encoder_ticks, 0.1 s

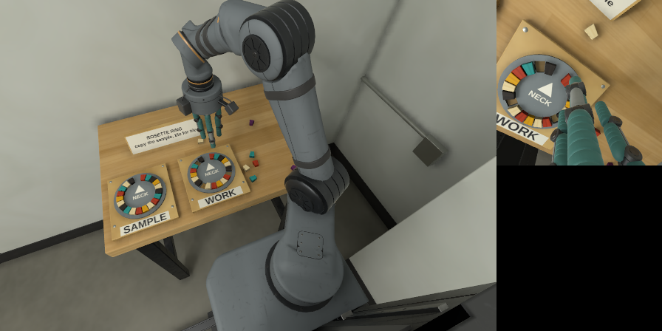R joints 33 -58 22 98 -19 70 -75, 516 66 105, -1 0 -100, 99 -16 -1, 42. Torso joints 680. Base. Head -22 56. Camera 6 143 682, 52 -21 -83, -37 -93 0
2427,1383,2303,3167,1830,2844,1195,42,680,0,0,2048,1803,2683

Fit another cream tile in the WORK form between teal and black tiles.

2378,1445,2369,3059,1811,2897,1074,42,680,0,0,2048,1804,2681
